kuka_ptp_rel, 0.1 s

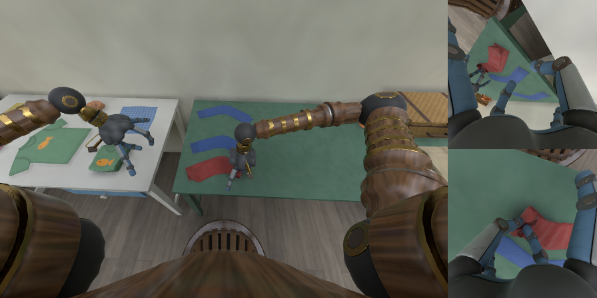R joints 37 84 -112 130 72 -79 38, 453 -85 840, -2 -4 -100, 54 84 -4, 1, tips 0 -10 181, 127 0 171, 0 11 180, -127 0 171. L joints 90 88 -95 125 106 -71 -54, 498 368 988, 4 -43 -90, -8 90 -43, 51, tips 0 35 179, 146 0 157, 0 -35 179, -146 0 158. Torso joints 315. Base. Head 0 56. Camera 107 3 1547, 55 0 -83, 1 -100 0

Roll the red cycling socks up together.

R: PTP_REL {A1 -1.67, A2 0.31, A3 0.59, A4 -1.57, A5 2.50, A6 -1.61, A7 -0.30}
R: GRIP(0.0)
R: SET_index({index_x -2.7, index_y 0.0, index_z 0.9})
R: SET_ring({ring_x 2.7, ring_y 0.0, ring_z 0.9})
L: GRIP(50.8)
